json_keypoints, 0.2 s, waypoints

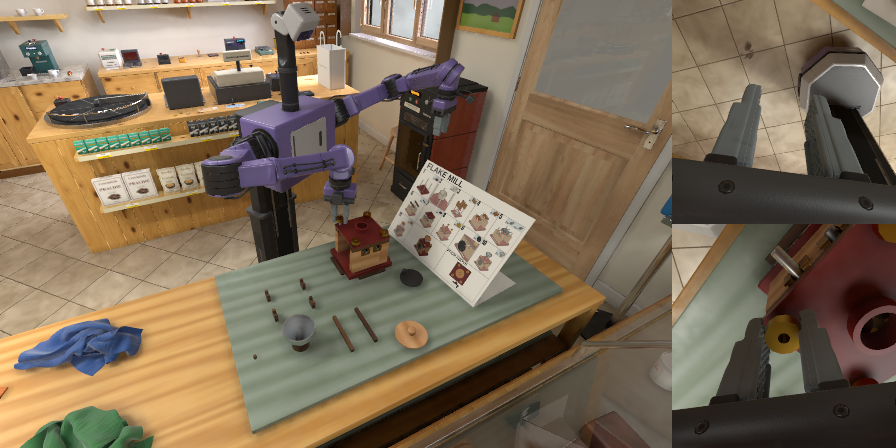R 375 -159 172, 0 0 -100, 92 40 0, 26. L 480 360 323, 0 0 -100, -16 -99 0, 36. Base. Camera 894 -908 816, -47 66 -59, 82 58 -1
{"right": {"points": [374.2, -158.9, 291.8, 353.6, -168.1, 171.7, 396.0, -149.8, 171.9]}, "left": {"points": [480.0, 360.4, 443.3, 475.4, 332.6, 323.3, 484.3, 388.3, 323.4]}, "base": [0.0, 0.0, 0.000]}

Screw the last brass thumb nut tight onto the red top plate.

{"right": {"points": [375.3, -158.7, 290.4, 365.9, -162.5, 170.4, 384.4, -154.8, 170.4]}, "left": {"points": [479.9, 360.6, 443.3, 475.6, 332.6, 323.3, 484.4, 388.4, 323.3]}, "base": [0.0, 0.0, 0.001]}
